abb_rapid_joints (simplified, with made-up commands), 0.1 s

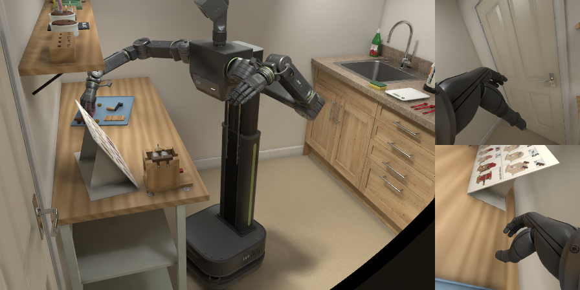R joints 69 76 -85 82 114 -43 -55, 523 -435 117, 9 -8 -99, 71 71 1, 39, tips 12 14 105, 20 65 105, 5 65 105, -8 34 56, -17 33 50. L joints 133 114 -89 118 84 -66 37, 390 500 451, 57 -25 -79, -79 -45 -42, 81, tips 13 10 103, 18 -89 104, 3 -90 105, -11 -90 102, -24 -88 86. Torso joints 808. Base. Camera 1191 1396 924, -56 -68 -47, -78 62 2
T_ROB_R: MoveAbsJ [68.9,76.3,-84.8,82.4,113.6,-43.4,-55.2], v10, fine, tool0;
T_ROB_R: g_MoveTo 38.8;
T_ROB_R: Set_thumb [12.3,13.7,104.8];
T_ROB_R: Set_index [19.9,64.9,105.1];
T_ROB_R: Set_middle [5.0,65.2,105.4];
T_ROB_R: Set_ring [-7.9,34.1,55.9];
T_ROB_R: Set_little [-17.4,33.2,50.3];
T_ROB_L: MoveAbsJ [132.7,114.1,-89.1,118.1,84.0,-65.9,37.0], v10, fine, tool0;
T_ROB_L: g_MoveTo 80.6;
T_ROB_L: Set_thumb [12.6,10.3,103.3];
T_ROB_L: Set_index [17.7,-89.1,104.2];
T_ROB_L: Set_middle [3.4,-89.6,105.2];
T_ROB_L: Set_ring [-10.5,-90.1,102.1];
T_ROB_L: Set_little [-23.7,-87.9,85.7];
Set_torso [808.5];
Set_base [0.0,0.0,0.0];

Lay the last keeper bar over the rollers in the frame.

T_ROB_R: MoveAbsJ [63.6,74.8,-82.7,68.3,122.1,-42.3,-69.0], v600, fine, tool0;
T_ROB_R: Set_thumb [12.5,13.5,104.8];
T_ROB_R: Set_index [19.8,65.3,105.9];
T_ROB_R: Set_middle [5.0,65.3,105.3];
T_ROB_R: Set_little [-17.2,33.2,50.3];
T_ROB_L: MoveAbsJ [132.7,114.0,-89.1,118.0,84.0,-65.9,37.1], v10, fine, tool0;
Set_base [0.0,-0.3,0.0];
